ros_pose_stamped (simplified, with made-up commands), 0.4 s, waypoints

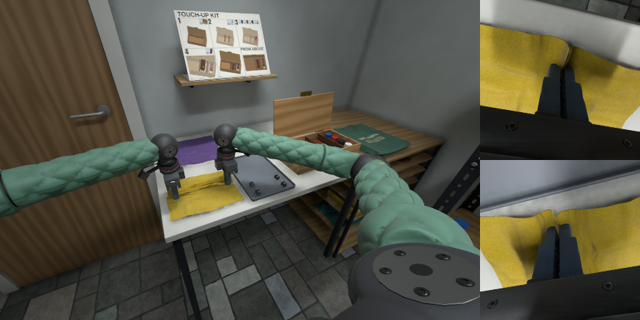R 680 -375 13, 0 0 -100, -98 19 0, 3. L 721 -171 13, 0 0 -100, 98 -20 0, 3. Base. Head -35 32. Camera 135 -56 522, 69 -48 -54, -57 -82 0
right_pose: {position: {x: 0.6797, y: -0.3755, z: 0.0134}, orientation: {x: -0.635, y: 0.773, z: -0.001, w: 0.001}}
right_gripper: {position: 0.0025}
left_pose: {position: {x: 0.7213, y: -0.1713, z: 0.0134}, orientation: {x: 0.775, y: 0.632, z: -0.001, w: 0.002}}
left_gripper: {position: 0.0028}
base: {forward: 0.0000, left: 0.0000, turn_left: 0.000}
head: {pan: -0.611, tilt: 0.560}

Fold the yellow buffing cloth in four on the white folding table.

right_pose: {position: {x: 0.6800, y: -0.3766, z: 0.0131}, orientation: {x: -0.635, y: 0.773, z: -0.001, w: 0.001}}
right_gripper: {position: 0.0012}
left_pose: {position: {x: 0.7221, y: -0.1709, z: 0.0127}, orientation: {x: 0.775, y: 0.632, z: -0.001, w: 0.001}}
left_gripper: {position: 0.0007}
head: {pan: -0.609, tilt: 0.560}
